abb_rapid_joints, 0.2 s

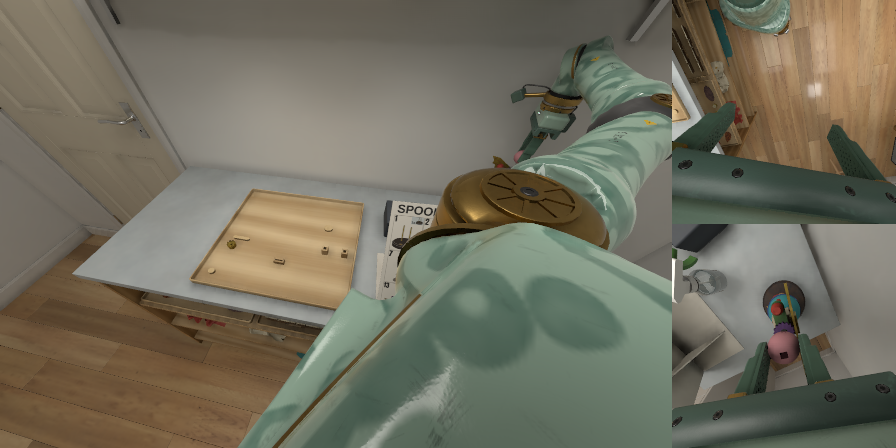R joints 91 117 -82 44 -131 116 -120, -10 -815 270, 0 0 -100, 14 -99 0, 34. L joints 136 61 -109 125 153 -115 99, 349 264 376, 0 0 -100, 0 100 0, 110. Torso joints 387. Base. Head -55 48. Camera 95 -65 602, 38 -55 -74, -82 -57 0
T_ROB_R: MoveAbsJ [91.3,117.3,-82.3,44.5,-131.1,116.1,-119.5], vmax, fine, tool0;
T_ROB_R: g_MoveTo 34.5;
T_ROB_L: MoveAbsJ [135.9,61.3,-109.3,124.9,153.4,-114.6,99.0], vmax, fine, tool0;
T_ROB_L: g_MoveTo 110.0;
Set_torso [386.8];
Set_base [0.0,0.0,0.0];
Set_head [-54.9,48.0];

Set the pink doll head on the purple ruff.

T_ROB_R: MoveAbsJ [94.7,117.3,-86.1,44.7,-130.3,113.7,-118.1], vmax, fine, tool0;
T_ROB_R: g_MoveTo 29.9;
Set_base [-0.1,0.0,0.0];
